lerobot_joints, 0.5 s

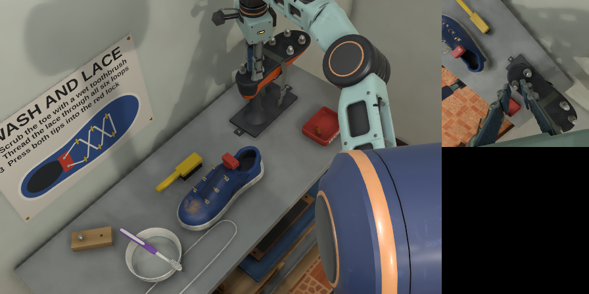R joints 45 67 58 45 -51 86 104, 632 -293 227, 0 0 -100, 93 -38 0, 25. Torso joints 392. Base. Camera -73 336 1132, 50 -35 -79, -65 -76 -7
{"j1.pos": 45.1, "j2.pos": 66.8, "j3.pos": 57.7, "j4.pos": 45.5, "j5.pos": -50.9, "j6.pos": 85.9, "j7.pos": 104.4, "grip.pos": 18, "t1.pos": 391.6, "forward.pos": 0.0, "left.pos": 0.0, "turn_left.pos": 0.0}

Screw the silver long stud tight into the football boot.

{"j1.pos": 46.4, "j2.pos": 69.1, "j3.pos": 64.2, "j4.pos": 45.5, "j5.pos": -57.2, "j6.pos": 87.9, "j7.pos": 41.7, "grip.pos": 18, "t1.pos": 391.8, "forward.pos": 0.0, "left.pos": 0.1, "turn_left.pos": 0.0}
